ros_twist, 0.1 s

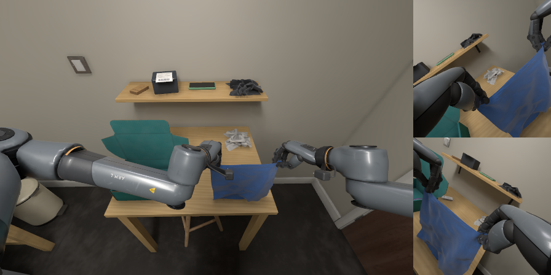R 472 -249 1032, 14 27 -95, 92 31 22, 0, tips 16 46 120, 24 54 124, 6 54 124, -13 49 121. L 474 -35 1032, 17 -19 -97, -95 23 -21, 0, tips 13 -51 121, 23 -44 122, 6 -57 129, -13 -47 121. Base. Head 0 42. Camera 134 0 1460, 74 0 -67, 0 -100 0

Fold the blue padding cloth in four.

right_twist: {linear: {x: 0.041, y: -0.001, z: -0.058}, angular: {x: 0.00, y: 0.00, z: 0.00}}
right_gripper: {position: 0.000}
right_thumb: {thumb_x: 0.000, thumb_y: 0.000, thumb_z: 0.000}
right_index: {index_x: 0.000, index_y: 0.000, index_z: 0.000}
right_middle: {middle_x: 0.000, middle_y: 0.000, middle_z: 0.000}
right_ring: {ring_x: 0.000, ring_y: 0.000, ring_z: 0.000}
left_twist: {linear: {x: 0.049, y: -0.004, z: -0.061}, angular: {x: 0.00, y: 0.00, z: 0.00}}
left_gripper: {position: 0.000}
left_thumb: {thumb_x: 0.000, thumb_y: 0.000, thumb_z: 0.000}
left_index: {index_x: 0.000, index_y: 0.000, index_z: 0.000}
left_middle: {middle_x: 0.000, middle_y: 0.000, middle_z: 0.000}
left_ring: {ring_x: 0.000, ring_y: 0.000, ring_z: 0.000}
cmd_vel: {linear: {x: 0.000, y: 0.000}, angular: {z: 0.00}}
head: {pan: 0.00, tilt: 0.00}
